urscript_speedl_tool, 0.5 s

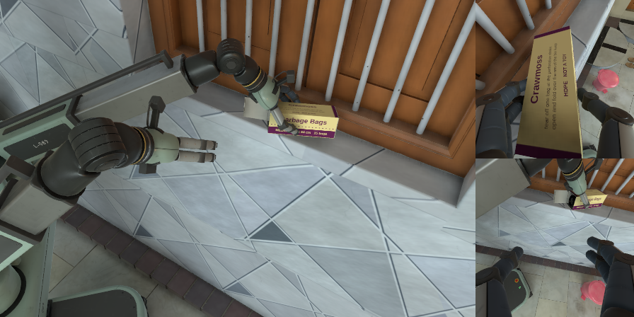R -99 530 542, 36 66 66, 93 -16 -34, 99, tips 0 -59 146, 12 58 146, -12 58 146. L 151 640 766, 66 75 5, -8 14 -99, 64, tips 0 42 145, 12 -42 146, -12 -36 146. Camera 1947, 1 72 69, 100 -1 0

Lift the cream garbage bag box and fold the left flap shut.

speedl(in_tool([0.000, 0.000, 0.000, 0.00, 0.00, 0.00]), a=5) # right
rq_move(52) # right
set_thumb([0.000, 0.000, 0.000]) # right
set_index([0.000, 0.000, 0.000]) # right
set_middle([0.000, 0.000, 0.000]) # right
speedl(in_tool([-0.028, 0.064, -0.078, 0.12, -0.22, -0.63]), a=5) # left
rq_move(156) # left
set_thumb([0.000, 0.000, 0.000]) # left
set_index([0.000, 0.000, 0.000]) # left
set_middle([0.000, 0.000, 0.000]) # left
